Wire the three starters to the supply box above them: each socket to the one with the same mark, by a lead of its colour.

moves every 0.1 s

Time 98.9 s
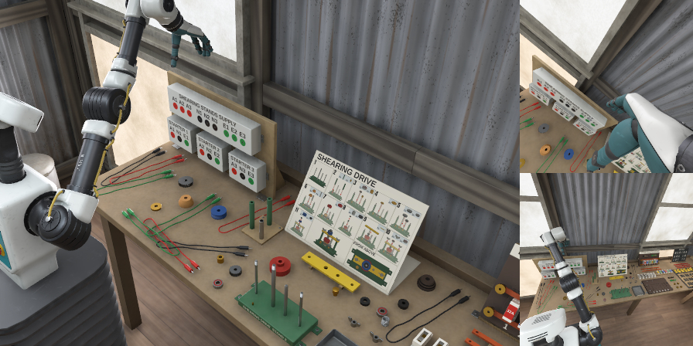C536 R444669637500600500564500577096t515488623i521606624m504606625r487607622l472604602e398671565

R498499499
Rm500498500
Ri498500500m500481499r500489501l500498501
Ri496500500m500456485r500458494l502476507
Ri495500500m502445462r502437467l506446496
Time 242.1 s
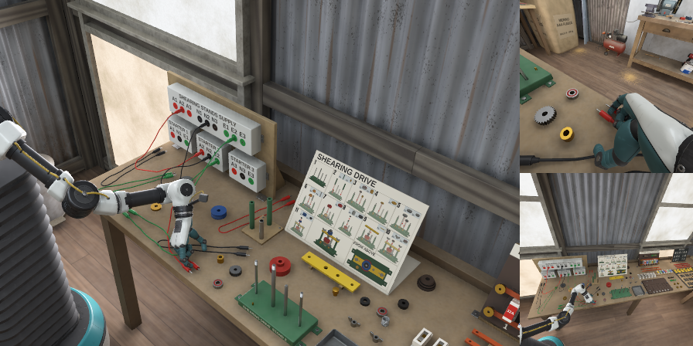C536 R450810563547587484452510413042t515508617i515586618m507544574r490541566l478539559e363753569

R502505499t500505500i501494500m500500499
R503504499501500500500t500509500i501490499m500500497r500500497l501500498
R503504500t501513499i501487498
R503504500502500499500t500509499i500492499m500500497l501501497
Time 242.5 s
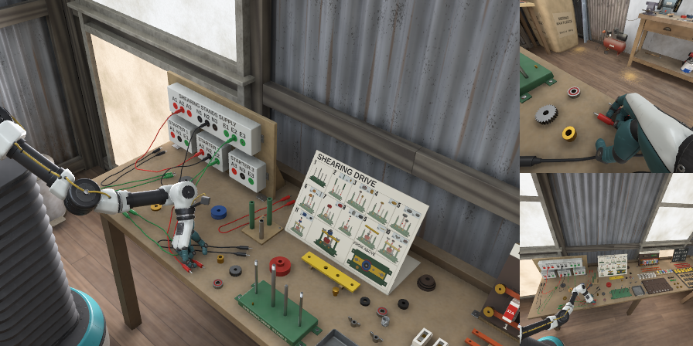C536 R451811563547587484451511413025t516520616i516574616m507544571r490541563l479539557e364753572

R503504501t500507498i500494498m500500497r500500497l501500497
R502503500502500499500t500501499i500499500m500500497l501500498
R500503500t500502498i500499499m500500497r500500497l500500498
R499502500502500499500t500499499i499502500m500500497r499500497l500500498
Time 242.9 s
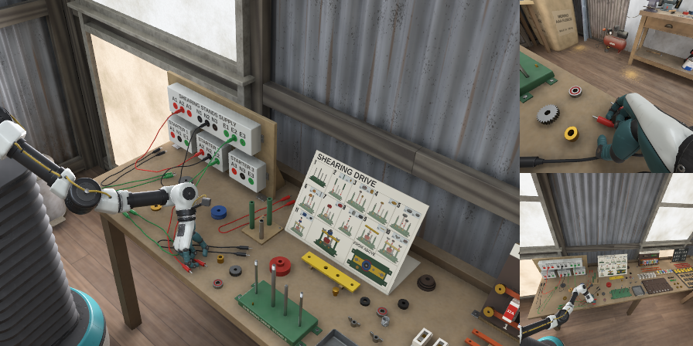C536 R452812562548587486451512413019t516523614i517570614m507544568r491541560l479539555e364753573

R498501499502499499500t501501499i499500500m500500497l500500498
R498501499503499499500t501506491i501495491m500500497r500501497l500501498
R497501499503500499500t502508489i502493490m500500497r500501498l500501498
R498499499t501502495i501498496m500499508r500500507l500499506
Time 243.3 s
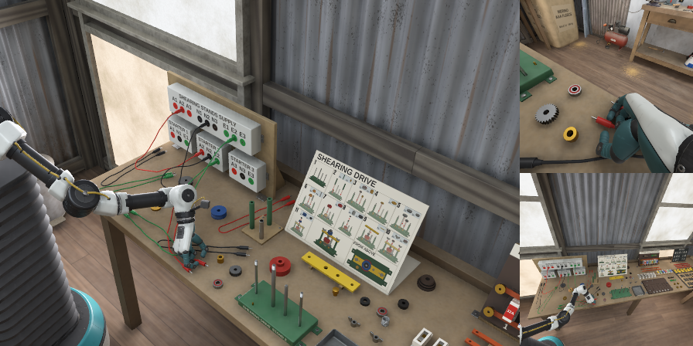C536 R452813562549587489452516414010t517530605i518564605m507544564r490541557l479540552e364752570

R498497499501500499500m500500510r500499508
R498498499498500500500t500497501r500499507l500499506
R498500499494500503500t500502499i500497499m500501502r500500501l500501501
R498503499490500505500t500507497i501493497m500500497r500500497l501501498
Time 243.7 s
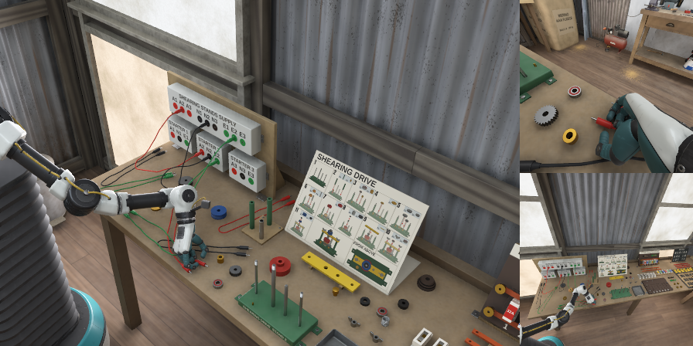C536 R452813561547587485452511413011t517529606i518564607m507544573r490540565l478539558e364753572

R498504500489500506500t501509497i502491496
R497503501491500505500t500500501i500500501m499500502r500500502l500500502
Rt500501500i500499501m500500501r500500501l500500501
Rt499496503i498505504m500500502r500500502l500500502
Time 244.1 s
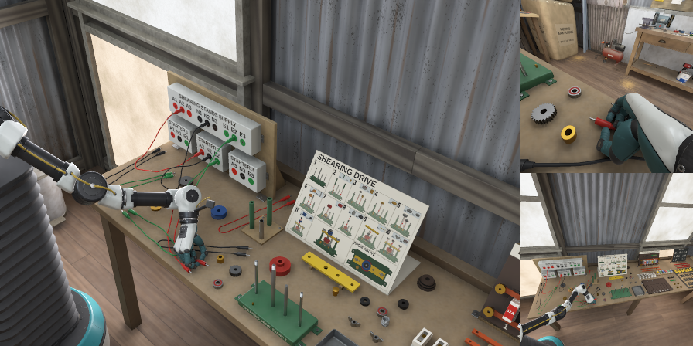C536 R452815561542588476451499413004t518534604i519560606m506544572r490540564l479539558e366754584

Rt499495503m500500502r500500502
Rt499502502i500497502
R498501500
hold
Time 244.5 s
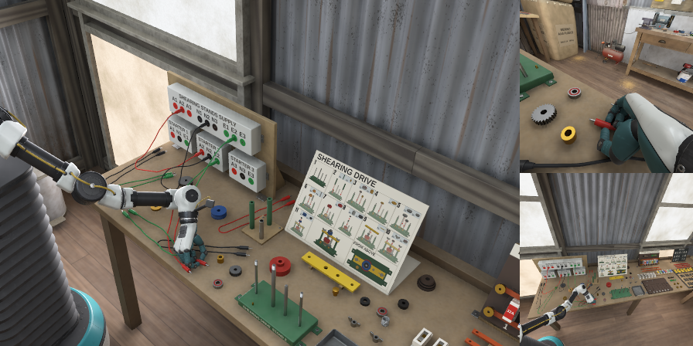C536 R451814561542587476451499413003t518534606i518560608m506543574r490540566l479539559e366754584

Rt500499500i500499500
Rt500503498i501496498m500500499r500500499
Rt500507497i501493496m500500497r500500497l500500497
Rt501510496i502490495
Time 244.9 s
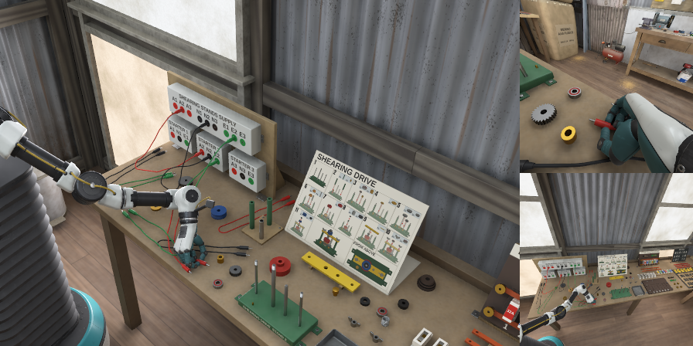C536 R452814560542587476451499413002t518534605i519558607m506543573r490540565l479539558e366754584

Rm500500497r500500497l501500497
Rm500500497r500500497l501501498
Rm500500497r500500497l501501498
Rm500500497r500500497l500500498
Rm500500497r500500497l500500498
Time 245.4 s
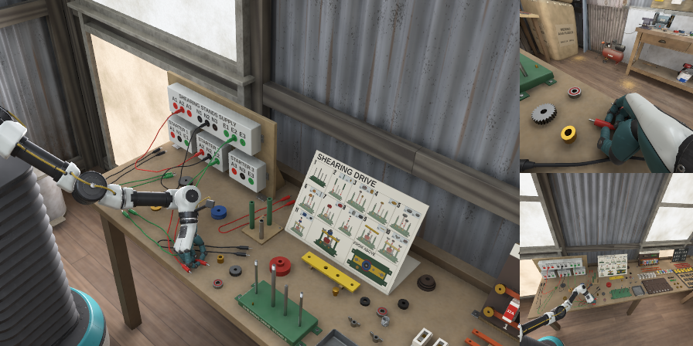C536 R452815561542587476451499413000t519536605i519558607m506543568r491540560l479540554e366754584

hold
R498498500t500508496m500500497r500501498l500501498
R496489501
R495477502
R496467506500497500500t500505498i500494497m500501498r499501498l500501499
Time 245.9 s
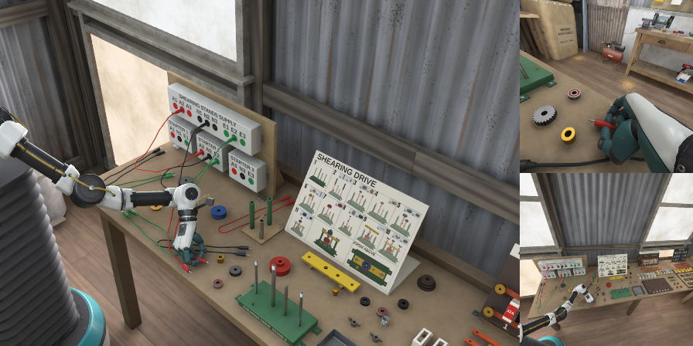C536 R451811561542588476452499413000t518536605i519558607m506543564r491541558l479541552e365754579

R498465512500493500500t500506497i500493496
R503469520500488500500t501507497i501492496r499501499
R509475527500483500500t501509496i502491496m500501499r500502499
R512479532500480500500t500506497i501494497
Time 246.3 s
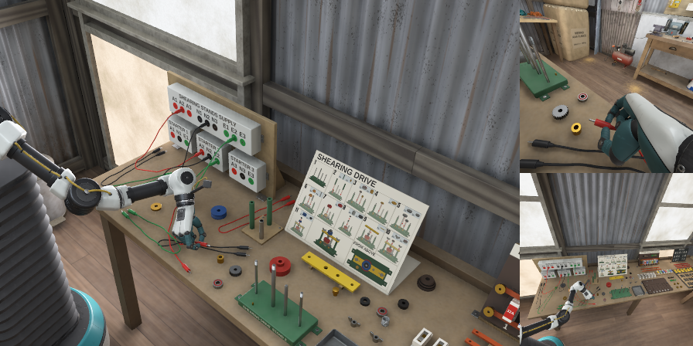C536 R453799569545588483466499406001t518535606i519557607m506545563r490542556l478542551e365752571

R512482533500480500500t500503499i500497498
R511486534500480500500
R510490534500480500500i501496498
R510493535500479500500
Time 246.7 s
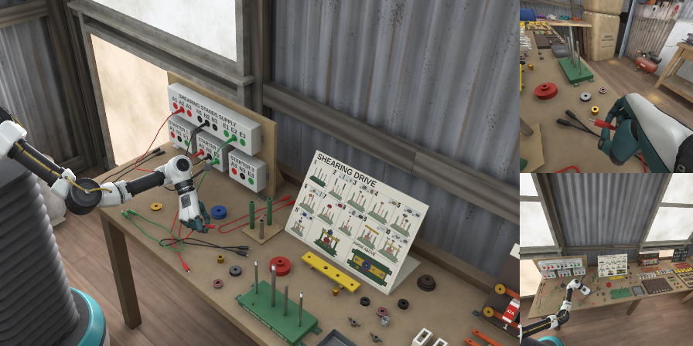C536 R458794583548588496493499400002t518535606i518558608m506545562r490543556l478542551e364753573

R510494535500479499500
R509495536501480499500
R509495536501480500500
R510496537500480500500
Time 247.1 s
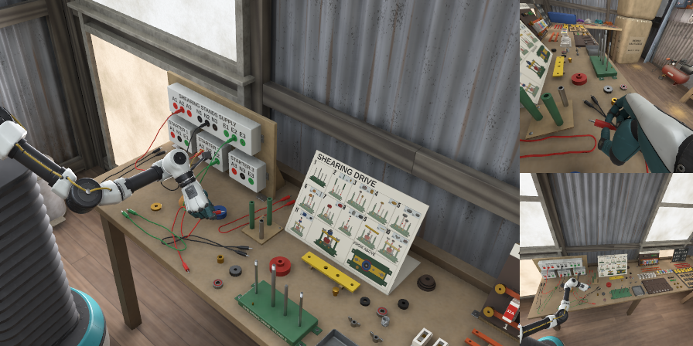C536 R462792597547588510522500402002t518535606i519558608m506545562r490543556l478542551e364755577

R509497538500479500500
R508498540500479500500
R508499542500479500500t501505498i501495498
R507501544501480499500t501503498i501496498
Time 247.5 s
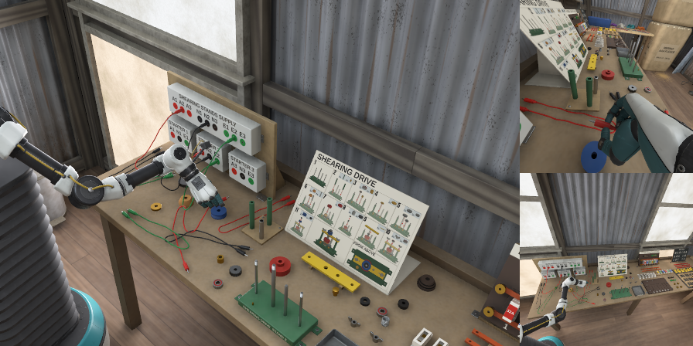C536 R466792614542588523549500413002t518535606i519558608m506545562r490543556l478542551e363757584

R504501546501481499500
R494501551502484500500t501504498i500495497
R487501553504488501500t501504499i500496498
R490501550504493501500
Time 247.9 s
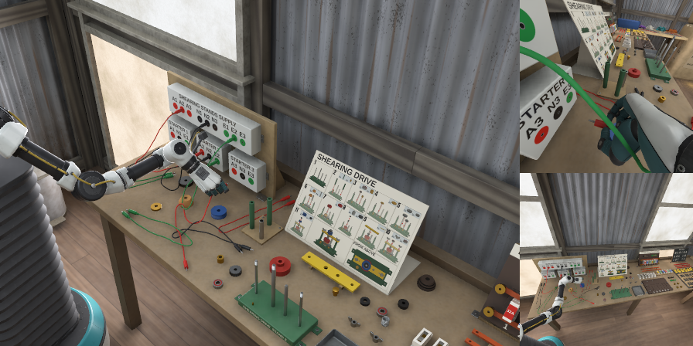C536 R465794635535587535568502426002t518535606i518558607m506545562r490543556l478542551e361760595

R500501542503497501500t500504498
R510500533i501495498
R513500524501499500500
R509499513
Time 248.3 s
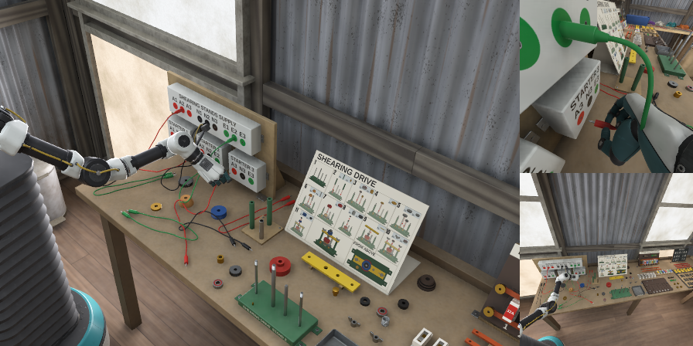C536 R467795648533587538570505428002t517535606i518558608m506545562r490543556l478542551e362756611

hold
hold
hold
hold
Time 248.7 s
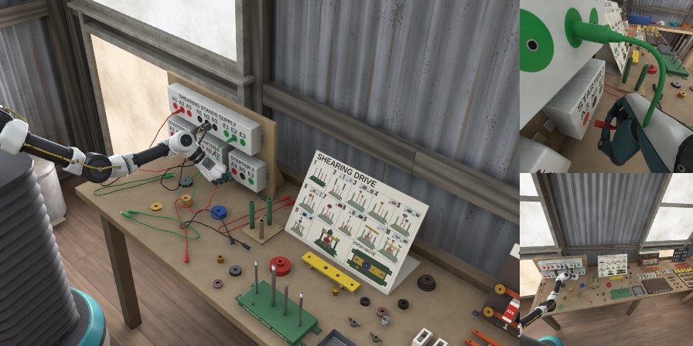C536 R469795651533586538570505429002t517535606i519558608m506545562r490543556l478542551e363755612

R499498500
R499498500500501500500
R499499501501503499500
R500499501503506498500
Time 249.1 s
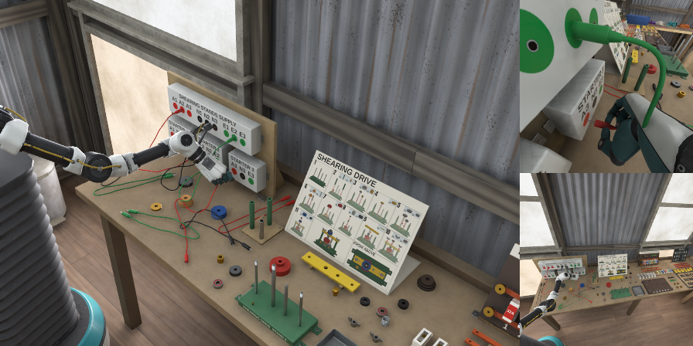C536 R469795651534586538569505428002t517535606i519558608m506545562r490543556l478542551e363754613

R500499501502505498500
R500498501
R500498502
R501497502
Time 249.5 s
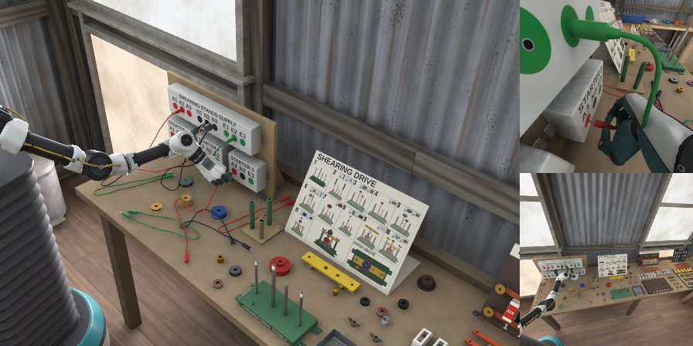C536 R470795651537585538566505425002t517535606i519558608m506545562r490543556l478542551e362753615

R501496502
R501495502
hold
Rt501506498i501494497
